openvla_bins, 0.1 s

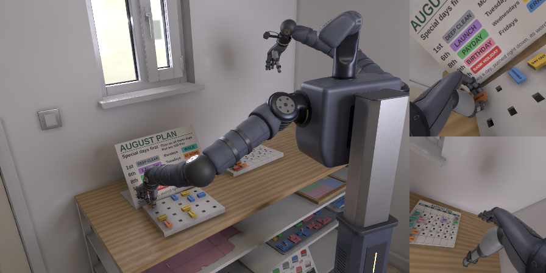R 347 -340 1549, 6 94 34, -29 -31 91, 96, tips 15 -12 123, 21 106 124, 4 106 125, -13 107 122, -28 104 102. L -228 287 1318, 3 92 40, 52 33 -79, 17, tips 15 -31 124, 24 -62 125, 6 -63 124, -10 -40 62, -21 -40 56. Base. Camera 745, -6 -94 -34

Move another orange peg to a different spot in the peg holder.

128 128 128 128 128 128 255 128 128 128 128 128 128 128 128 128 128 128 128 128 128 128 127 123 126 128 128 128 5 128 128 129 128 128 128 128 127 128 128 128 127 128 128 127 128 128 128
